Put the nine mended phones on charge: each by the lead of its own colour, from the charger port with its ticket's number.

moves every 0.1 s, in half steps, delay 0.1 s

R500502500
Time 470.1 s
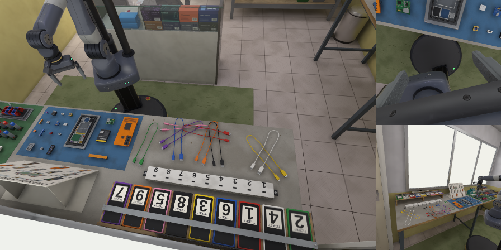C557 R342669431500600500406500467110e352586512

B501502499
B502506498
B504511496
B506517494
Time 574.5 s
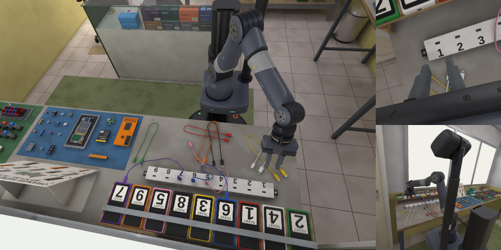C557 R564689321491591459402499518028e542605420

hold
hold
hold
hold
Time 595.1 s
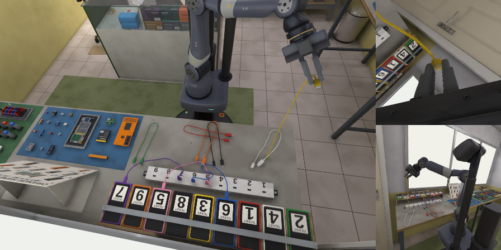C557 R585611358532560427582443490015e505596457

R480410514500510482500
R485434510500508487500
R492462506501506492500
R497484503
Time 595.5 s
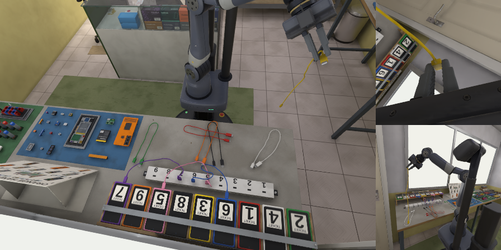C557 R582594361534556425573434484015e504596457

hold
R497500500
hold
hold
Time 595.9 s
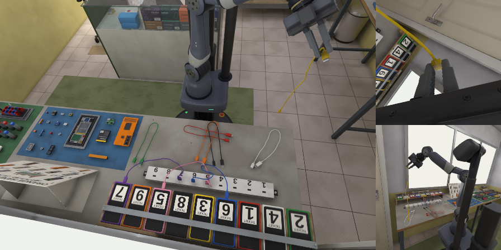C557 R582592361534556425572433483015e505596457

hold
hold
hold
hold
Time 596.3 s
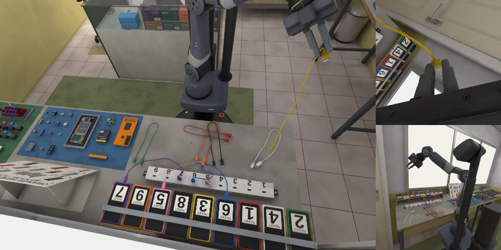C557 R582592361534556425572433483015e505596457

hold
hold
hold
hold
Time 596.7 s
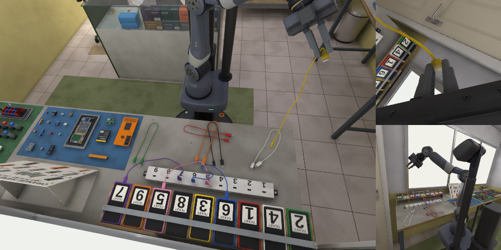C557 R582592361534556425572433483015e505596457

hold
hold
hold
hold
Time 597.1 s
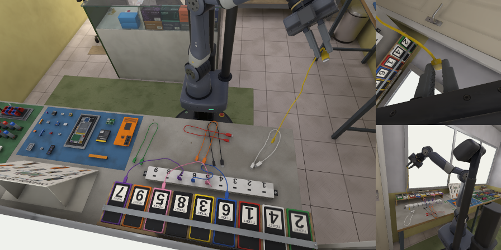C557 R582592361534556425572433483015e505596457

hold
hold
hold
hold
